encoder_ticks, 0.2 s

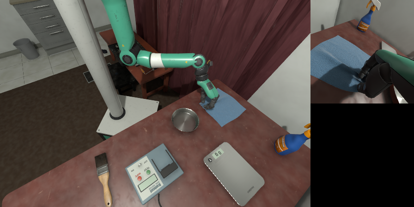R joints 1 -1 99 -27 -72 48, 588 -81 323, 0 -1 -100, 70 -72 1, 13, tips 21 41 153, 30 76 155, 6 74 155. Camera 391 -625 989, -13 58 -81, 98 21 0
2057,2042,3172,1741,1229,2589,13,21,41,153,30,76,155,6,74,155

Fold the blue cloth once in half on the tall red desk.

2057,2041,3165,1741,1236,2591,13,21,40,153,29,75,154,6,74,155
